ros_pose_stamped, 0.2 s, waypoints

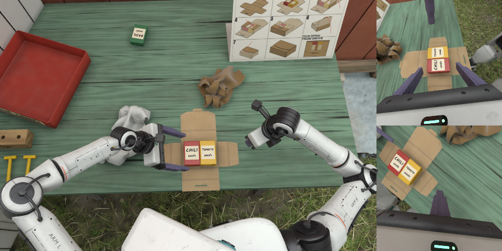R 393 -264 73, 12 18 -98, 29 -95 -13, 0. L 424 -31 69, -11 -64 -76, -98 17 0, 109. Base. Camera 121 32 1144, 34 -9 -94, -27 -96 0
right_pose: {position: {x: 0.3929, y: -0.2637, z: 0.0727}, orientation: {x: -0.984, y: -0.144, z: -0.075, w: 0.079}}
right_gripper: {position: 0.0000}
left_pose: {position: {x: 0.4244, y: -0.0310, z: 0.0689}, orientation: {x: 0.604, y: -0.719, z: 0.221, w: 0.263}}
left_gripper: {position: 0.1090}
base: {forward: 0.0000, left: 0.0000, turn_left: 0.000}

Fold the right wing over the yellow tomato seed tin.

right_pose: {position: {x: 0.3939, y: -0.2612, z: 0.0699}, orientation: {x: -0.994, y: -0.073, z: -0.046, w: 0.061}}
left_pose: {position: {x: 0.4245, y: -0.0311, z: 0.0689}, orientation: {x: 0.603, y: -0.719, z: 0.222, w: 0.264}}
base: {forward: -0.0001, left: 0.0000, turn_left: 0.000}
